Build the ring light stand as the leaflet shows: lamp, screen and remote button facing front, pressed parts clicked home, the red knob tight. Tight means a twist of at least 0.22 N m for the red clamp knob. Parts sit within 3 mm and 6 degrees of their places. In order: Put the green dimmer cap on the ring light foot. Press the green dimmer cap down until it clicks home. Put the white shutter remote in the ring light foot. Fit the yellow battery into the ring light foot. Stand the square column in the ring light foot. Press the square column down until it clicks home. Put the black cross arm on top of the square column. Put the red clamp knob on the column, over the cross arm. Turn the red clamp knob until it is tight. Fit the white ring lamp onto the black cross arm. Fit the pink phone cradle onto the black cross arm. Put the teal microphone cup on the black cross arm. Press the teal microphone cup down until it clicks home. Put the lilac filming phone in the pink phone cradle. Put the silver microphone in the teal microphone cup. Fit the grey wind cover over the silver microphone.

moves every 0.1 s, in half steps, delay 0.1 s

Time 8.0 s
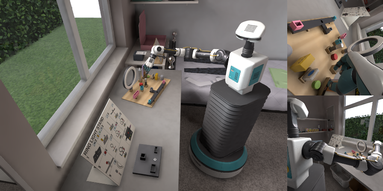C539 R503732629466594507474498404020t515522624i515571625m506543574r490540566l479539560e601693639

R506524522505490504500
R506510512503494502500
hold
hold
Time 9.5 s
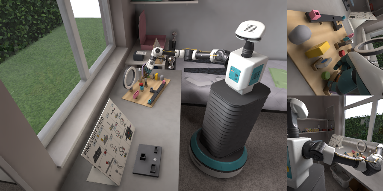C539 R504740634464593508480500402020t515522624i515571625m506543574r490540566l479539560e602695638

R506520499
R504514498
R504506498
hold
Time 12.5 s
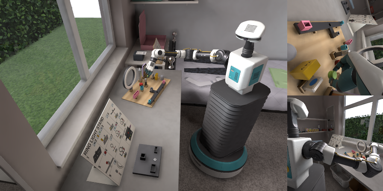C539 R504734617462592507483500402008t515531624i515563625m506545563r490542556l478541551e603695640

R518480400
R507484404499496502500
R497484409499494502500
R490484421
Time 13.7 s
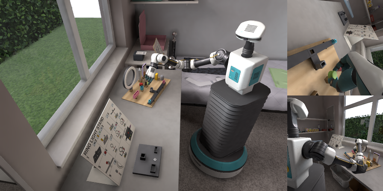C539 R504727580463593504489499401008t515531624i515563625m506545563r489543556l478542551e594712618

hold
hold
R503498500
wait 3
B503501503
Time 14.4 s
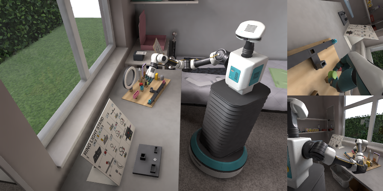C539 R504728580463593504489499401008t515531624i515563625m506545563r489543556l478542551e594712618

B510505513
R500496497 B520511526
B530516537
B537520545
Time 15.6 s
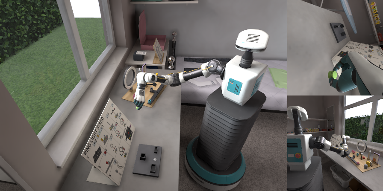C539 R482728501463593494515500401008t515531624i515564625m506545563r489543556l478542551e559712564

hold
hold
hold
hold
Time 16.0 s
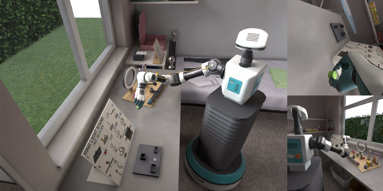C539 R483727502463593493515499401008t515531624i515563625m506545563r489543556l478542551e559712563

hold
hold
hold
R510498480
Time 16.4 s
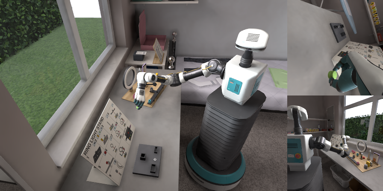C539 R483727502463593494515499401008t515531624i515563625m506545563r489543556l478542551e559712563

R515498459500498500500
R520498438500496500500
R525496424500496500500
R529496412500496500500
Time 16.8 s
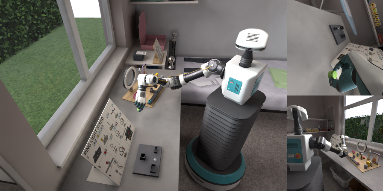C539 R485728494463593493517499401008t515531624i515563625m506545563r489543556l478542551e559716555

R530494403500494500500
R529494398500494500500
R528494397502494501500
R527496398500494500500
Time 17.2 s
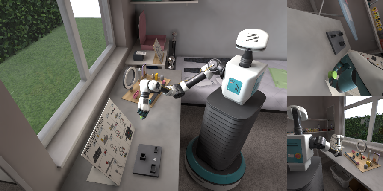C539 R491728474464593491521499402008t515531624i515563625m506545563r489543556l478542551e561721534

R525496397500494500500
R525500400500494500500
R528502397499494502500
R528504399499496502500
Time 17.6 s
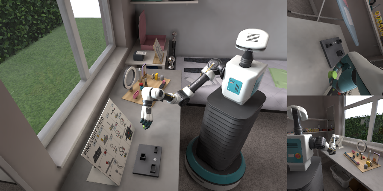C539 R496728452465593490525499403008t515531624i515564625m506545563r489543556l478542551e565719511

R528504399499496502500
R530506401500494500500
R533508400500494500500
R532508405499496502500
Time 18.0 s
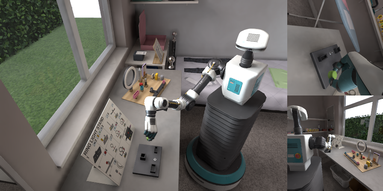C539 R501730430465593489529499404008t515531624i515564625m506545563r489543556l478542551e571714494

R530510413499496502500
R525508427499496502500
R522508439500496500500
R518510458
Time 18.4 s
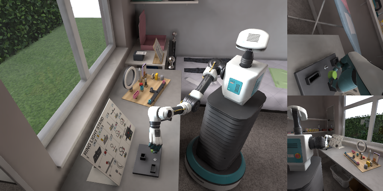C539 R507733409466593487532499405008t515531624i515564625m506545563r489543556l478542551e576704482

R512512477499498502500
R507508490
R504500498
hold
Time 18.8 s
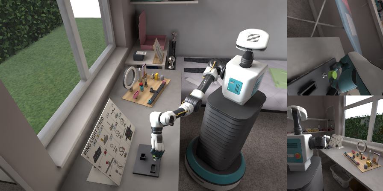C539 R509735405466593487534499406008t515531624i515564625m506545563r489543556l478542551e576703480

hold
R503506500
R503514500498500499500
R502514501
R502508501
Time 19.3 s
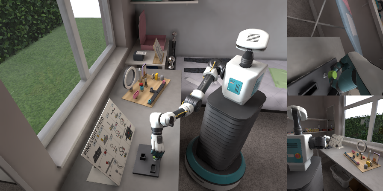C539 R509737404466593486534498406008t515531624i515564625m506545563r489543556l478542551e577704480

R504506501
R504506501
R503506500
R503506500
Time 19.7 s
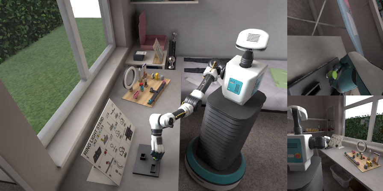C539 R509740404466593486534498406008t515531624i515563625m506545563r489543556l478542551e577704481

R503504500
R503502500
hold
hold
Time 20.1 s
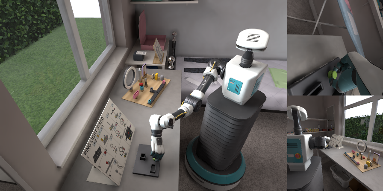C539 R509741404466593486534498406008t515531624i515563625m506545563r489543556l478542551e577705481

hold
R504500501500498507500
R504502501499498514500
hold
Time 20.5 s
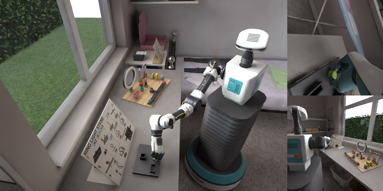C539 R509742404464592486534499406008t515531624i515563625m506545563r489543556l478542551e577705481

hold
R503500500
hold
Rt501514496i502487496
Rt501505499i501496499
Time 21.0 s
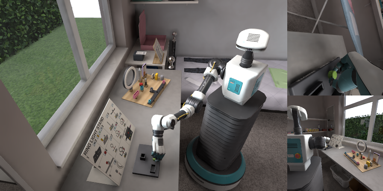C539 R509742404460591485534500406008t515531624i515564625m506545563r489543556l478542551e579707481

R504498501t500499500i500501500
Rt500497500i500503500
R503496500t500495500i500505500
Rt501493500i500506500m500500502r500500503l501498504
R502492501t501495500i500504500m500500506r500499504l500499503
Rt500497500m500501507r500498507l501498506
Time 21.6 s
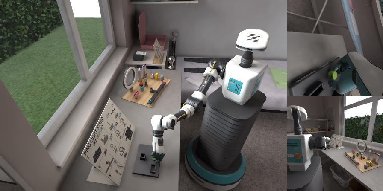C539 R509742404461591485534500406016t515526624i515569625m506545563r490543556l478541551e579707481

R503494502m500500506r500499504l500499503
R506486502m500500502r500501504l500500503
R510478503m500500502r500500502l500500502
R516470504m500500502r500500502
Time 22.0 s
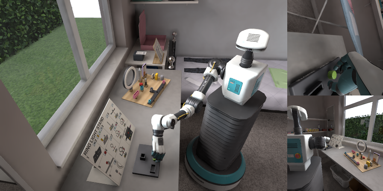C539 R509741405461591485534500406020t515523624i515571625m506545571r490541563l478540557e579708481

R516468504
R510470503m500500502r500499501l501500501
R507480500r500499501
R503490500m500499501
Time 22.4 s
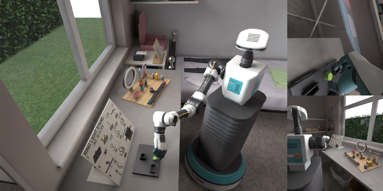C539 R512735405460591485534500406020t515522624i515571625m506544572r490541565l478540558e580709481

R503494500m500499501r500500501
Rl500499501
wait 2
Rt500497501i500505501m500500504
Rt500486502i501514502m499502520
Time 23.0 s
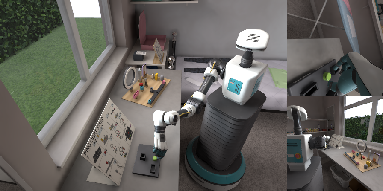C539 R512734405461591485534500406019t515522624i515571625m506543574r490540566l478539560e580708481

Rt500474501i503524501m498523542
Rt500471498i505528498m498552545
Rt500478496i506521497m501555529
Ri506511497m502541509
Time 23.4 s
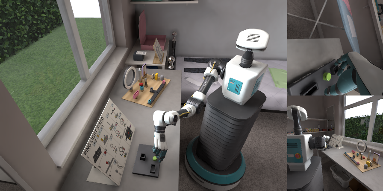C539 R512734405461591485534500406065t515499626i518595627m504564616r490540566l478539560e580708481

Ri504503499m502519500
hold
Rm500503500
hold
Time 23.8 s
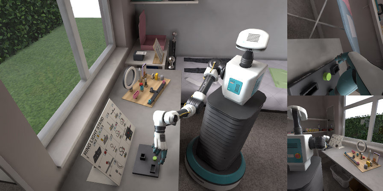C539 R512734405461591485534500406096t515487622i524606624m506606625r490540566l478539560e580708481

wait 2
R503496500500506497500t500515502i500488501m500491500
R501496498499514494500t500519502i500484501m500487500
R500496497499520492500i500486501m500488500
R498496499497526490500t500512500i500487500m500488500
